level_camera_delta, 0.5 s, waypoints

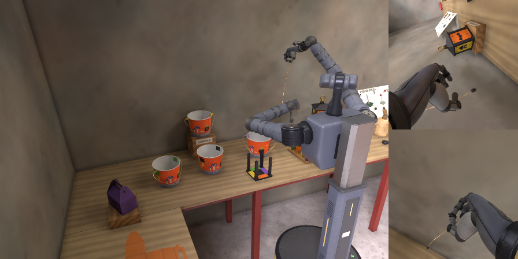R 625 471 1997, -29 94 19, -33 -29 90, 1, tips 19 34 106, 18 56 108, 7 45 63, -11 43 56, -22 42 51. L 646 797 1934, -20 39 90, -98 0 -21, 20, tips 17 -23 106, 17 -71 108, 6 -44 74, -10 -41 66, -22 -39 59. Base. Camera 1063, -3 43 90, 100 7 0

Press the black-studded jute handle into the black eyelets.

R500501500500500500499t500507497i502492495m500500500r501499500l501499500 L502537539500500500499t500500500i500500500m500500500r500500500l500500500 B500500500
